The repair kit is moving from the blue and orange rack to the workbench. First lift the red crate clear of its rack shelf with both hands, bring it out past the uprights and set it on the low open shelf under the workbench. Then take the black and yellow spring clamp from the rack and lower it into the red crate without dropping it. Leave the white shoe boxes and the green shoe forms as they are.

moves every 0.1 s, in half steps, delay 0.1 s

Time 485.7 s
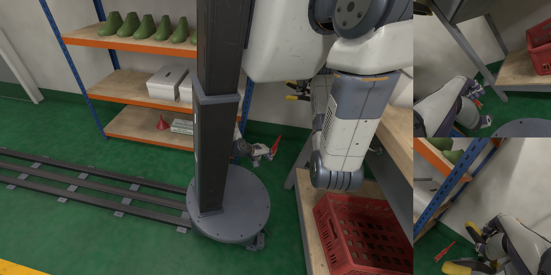C542 R603591430517592536522461589009t516534624i519559625m504558625r488556621l473555610e581588316 L577677398534594508417534456048t515484624i521422626m504421626r488421621l472419609e511584436

R500540500e500540500 L500540498e500540500
R500542500e500542500 L500540500e500542500
R500538500t502536482r500499500e502540500 L502538500e498540502
R500538500e500540500 L500540500e500540500
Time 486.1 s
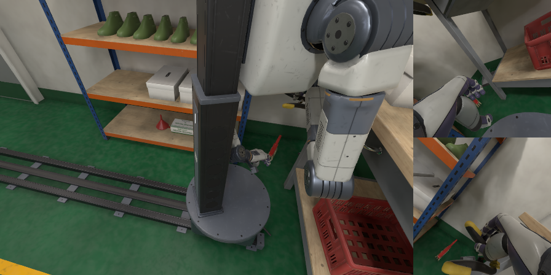C542 R603601430517592536522461589009t516534624i519559625m504558625r488556621l473555610e580597316 L577686398534594508417534456048t515484624i521422626m504421626r488421621l472419609e511593436

R500536500e500540500 L500538500e500540500
R500540500e500540500 L500540500e500540500
R500540500e500540500 L500540500e500540500
R500540500e500540500 L500540500e500540500
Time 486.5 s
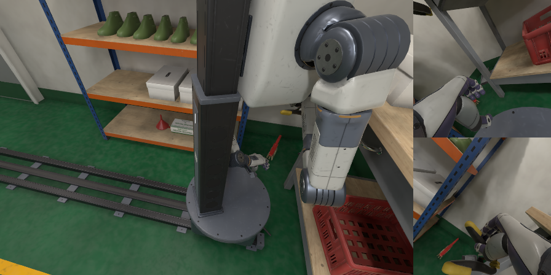C542 R603609430517592536522461589009t516534624i519559625m504558625r488557621l473555610e580605316 L577695398534594508417534456048t515484624i521422626m504421626r488421621l472419609e511602436

R500538498e500540500 L500538500e498540502
R500538498e500542500 L500538500e498540502
R500540500e500542500 L500540500e500542500
R500540500e502540500 L500542500e500540500
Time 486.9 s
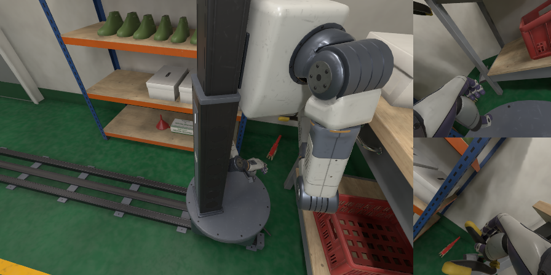C542 R603618430517592536522461589009t516534624i519559625m504558625r488557621l473555610e580614316 L577704398534594508417534456048t515484624i521422626m504421626r488421621l472419609e511611436

R500538500t501535482e502540500 L500538500e498540502
R498532500e503542505 L500532500e493540505
R498518500e503532507 L500520500e493528507
R500506500
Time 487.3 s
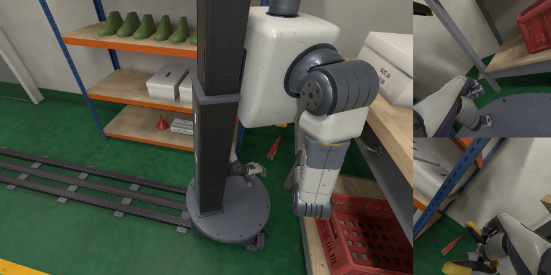C542 R603626430517592536522461589009t516534624i519559625m504558625r488557621l473555610e581623316 L577712398534594508417534456048t515484624i521422626m504421626r488421621l472419609e510620437

hold
hold
hold
hold
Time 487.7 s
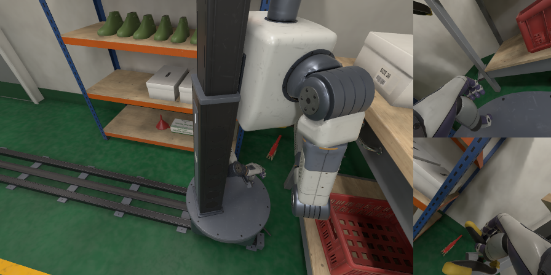C542 R603627430517592536522461589009t516534624i519559625m504558625r488557621l473555610e581625316 L577713398534594508417534456048t515484624i521422626m504421626r488421621l472419609e510621437

R513512486498506500500
R526522468498514502500
R541534450497522504500
R554542438495528503500
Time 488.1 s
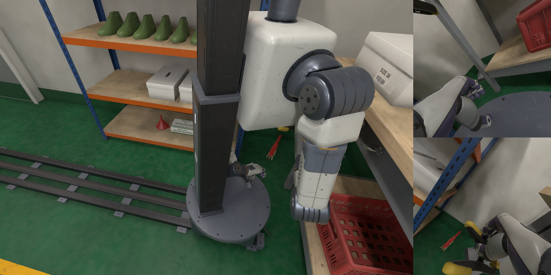C542 R607630426519592534529462588009t516534624i519559625m504558625r488557621l473555610e579625313 L577713398534594508417534456048t515484624i521422626m504421626r488421621l472419609e510621437

R561548430493532503500
R562548428494532501500
R561548430494532501500
R561548430493534503500
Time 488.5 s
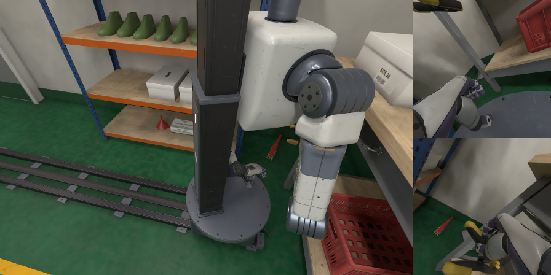C542 R620640410524594525549466580009t516534624i519559625m504558625r488557621l473555610e572623304 L577713398534594508417534456048t515484624i521422626m504421626r488421621l472419609e510621437

R562550428493534503500
R562548426493532503500
R562546426493532503500
R560544425493532503500
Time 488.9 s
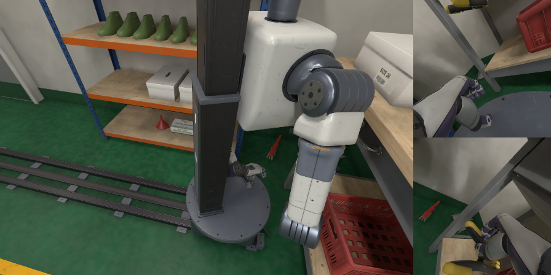C542 R634651394526596515568471567009t516534624i519559625m504558625r488557621l473555610e566622298 L577713398534594508417534456048t515484624i521422626m504421626r488421621l472419609e510621437

R559544421493534503500t500535483r500499500
R557540421494532501500e491498492
R555536418494532501500
R556536414493532503500
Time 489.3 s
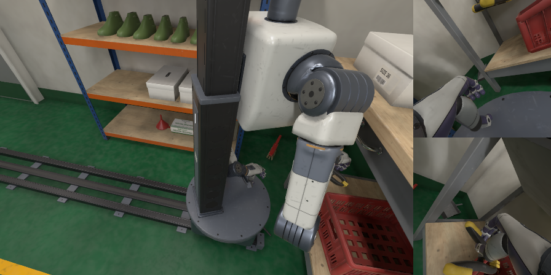C542 R647660377526596504583475550009t515534624i519559625m504558625r488557621l473555610e563621297 L577713398534594508417534456048t515484624i521422626m504421626r488421621l472419609e510621437

R554534414493530503500
R552532412493530503500
R552530412493530503500
R552532414493530503500
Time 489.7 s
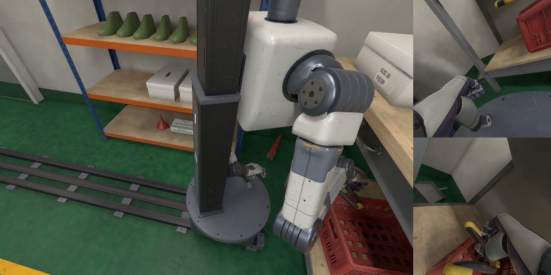C542 R658668357523597494593479530009t515534624i519559625m504558625r487557621l473555610e563621296 L577713398534594508417534456048t515484624i521422626m504421626r488421621l472419609e510622437

R550536413493532503500e515502509
R547544417493530503500
R544556423493522505500
R539568432490514508500
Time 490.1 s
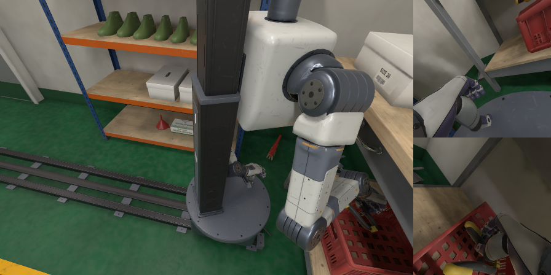C542 R669677338518597486598483510009t515534624i519559625m504558625r487557621l473555610e566622298 L577713398534594508417534456048t515484624i521422626m504421626r488421621l472419609e510621437

R535580441490506510500
R527588450490500512500
R522592457490496512500
R519594463490494512500
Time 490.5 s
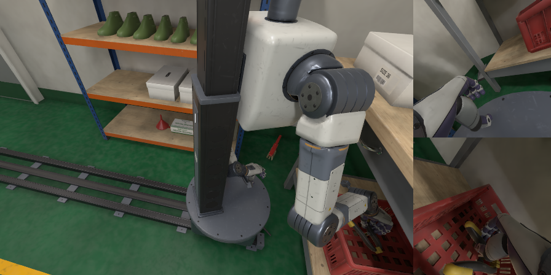C542 R676695326509597478599492507009t515534624i519559625m504558625r487557621l473555610e575622300 L577713398534594508417534456048t515484624i521422626m504421626r488421621l472419609e510621437

R515582470492496511500
R512566476494498509500
R509556483
R506550489
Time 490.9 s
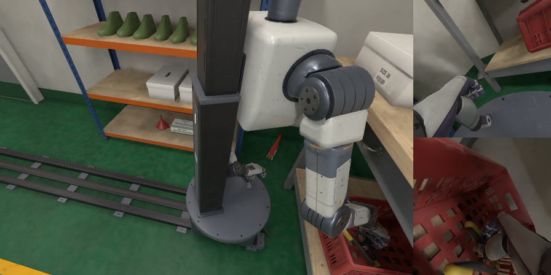C542 R679712319503596473599500510009t515534624i519559625m504558625r487557621l473555610e586621306 L577713398534594508417534456048t515484624i521422626m504421626r488421621l472419609e510621437

R503544492
R505536497
R502522498
hold
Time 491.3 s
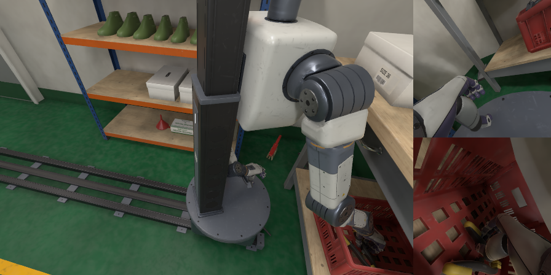C542 R680721318503596473599500510009t515534624i519559625m504558625r487557621l473555610e593621313 L577713398534594508417534456048t515484624i521422626m504421626r488421621l472419609e510621437

hold
R498510498500500500500
R498516498t500527489i500479491m500491496
R496516499t500510497i501493498m500497499r500499500
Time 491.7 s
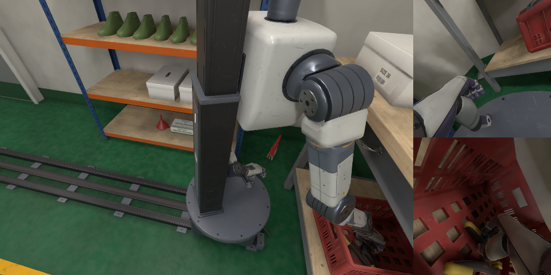C542 R680721318503596472599500510009t515534624i519558625m504558625r487557621l473555610e594621314 L577713398534594508417534456048t515484624i521422626m504421626r488421621l472419609e510621437

R496516497t501499500i501502500m500501500r500501500l500501500
Rt502498500i503504501m501504501r500503500l500504500
Rt501497499i501507500m500506500r500505500l500506500
Rt501488500i501517501m500514500r500510500l500517500
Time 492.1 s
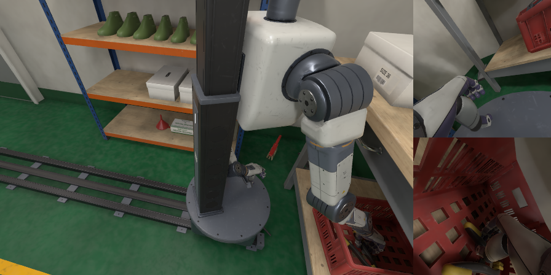C542 R681722318504596473599499510013t515531624i518558625m504560625r487559621l473557610e595621315 L577713398534594508417534456048t515484624i521422626m504421626r488421621l472419609e510621437

Rt501486500i501520501r500510500l500515500
Rt501485501i502521501m500508500r500510500
Rt502488500i503519501l500505499
Ri504517501
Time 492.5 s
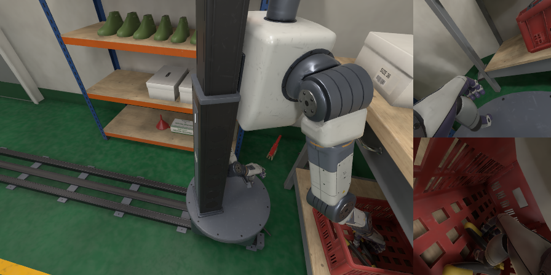C542 R681722318504596473599499510035t514521624i519570623m504572625r487571621l473573610e595621315 L577713398534594508417534456048t515484624i521422626m504421626r488421621l472419609e510621437

Rt502494501i504513502
Rt501502501i502506502m500499500
Rt502517498i500496501m500496499
Rt503532492i500487499m500492498
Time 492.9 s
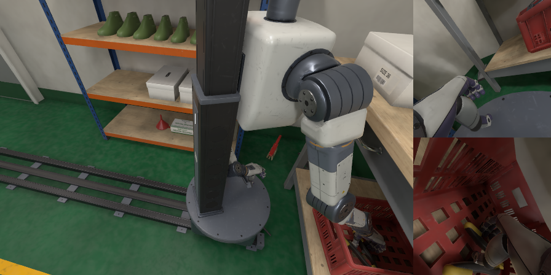C542 R681722318504596473599499510041t514517624i521574624m504572625r487573621l473575609e595621315 L577713398534594508417534456048t515484624i521422626m504421626r488421621l472419609e510621437

Rt505539487i500482497m500490497
R491510496t499489503i501501502m500505501r500501500l500501500
R488490498t498476506i501505502m500508502
R487466502t498472506i501505502m500509502
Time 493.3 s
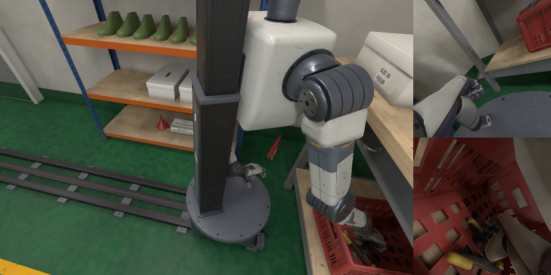C542 R681721318504596473599499510019t516536622i520571625m504569624r487573621l473575609e594621315 L577713398534594508417534456048t515484624i521422626m504421626r488421621l472419609e510621437

R494442509t499489501m500503500e462502451
R491430515500500498500t500499500i500500499e460498448
R486420524505502495500i500499499m500498499e451500455
R482410531508504489500m500499500
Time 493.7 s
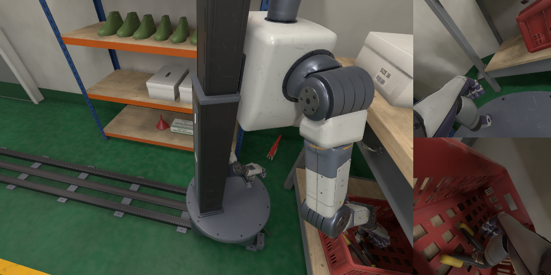C542 R678709320505596473599498510041t515518625i521574626m504574625r487574621l473575609e586622306 L577713398534594508417534456048t515484624i521422626m504421626r488421621l472419609e510621437

R481404537510504488500
R477402541510504488500
R464408540511504486500
R446416541511504486500
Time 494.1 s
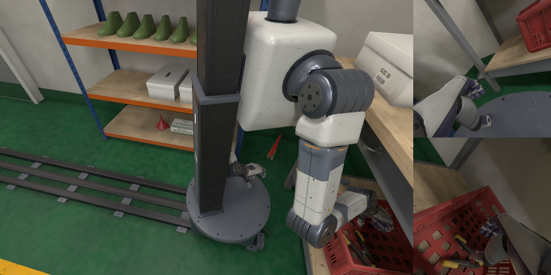C542 R673688329513597480599488507039t515520625i521574625m504573625r487574621l473575609e574622299 L577713398534594508417534456048t515484624i521422626m504421626r488421621l472419609e510622437

R428436538
R413454535e426494495
R403472530e419490496
R395484528e410486502
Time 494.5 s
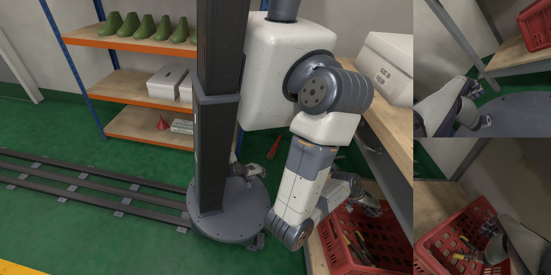C542 R657675337517597484598483505039t515520625i521574625m504573625r487574621l473575609e558622298 L577713398534594508417534456048t515484624i521422626m504421626r488421621l472419609e510621437

R392490527e408482506
R392492526e407476508
R400494523e413472509
R409494522500500500500e423470509
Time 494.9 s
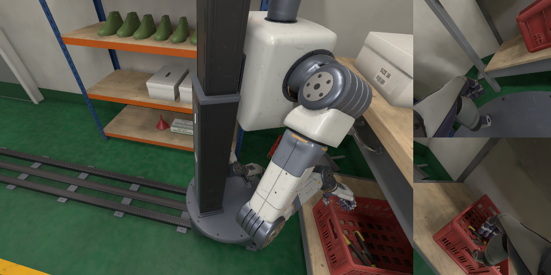C542 R634673342517597484598483505039t515520625i521574625m504573625r487574621l473575609e538618299 L577713398534594508417534456048t515484624i521422626m504421626r488421621l472419609e510621437

R434494517e446476507
R457498511e465484504
R481500505
hold
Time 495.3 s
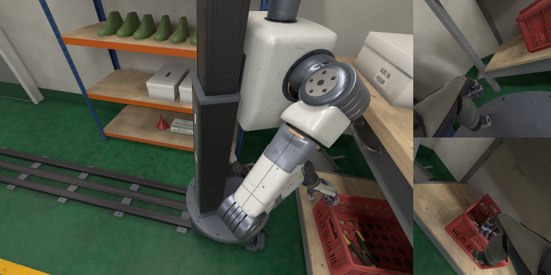C542 R621671345518597484598483505039t515520625i521574625m504573625r487574621l473575609e525612300 L577713398534594508417534456048t515484624i521422626m504421626r488421621l472419609e510621437

hold
hold
hold
hold
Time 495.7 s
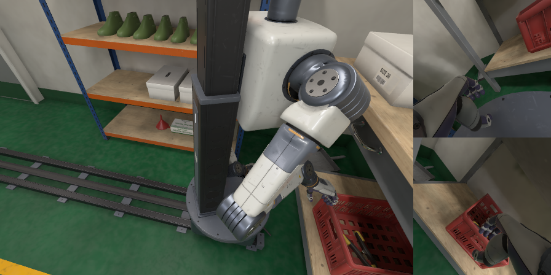C542 R621671346517597484598483505039t515520625i521574625m504573625r487574621l473575609e525612300 L577713398534594508417534456048t515484624i521422626m504421626r488421621l472419609e510621437

hold
hold
hold
hold
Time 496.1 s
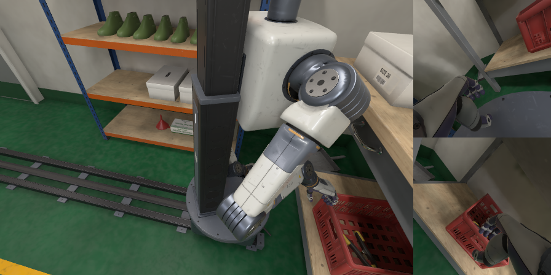C542 R621671346517597484598483505039t515520625i521574625m504573625r487574621l473575609e525612300 L577713398534594508417534456048t515484624i521422626m504421626r488421621l472419609e510621437

done
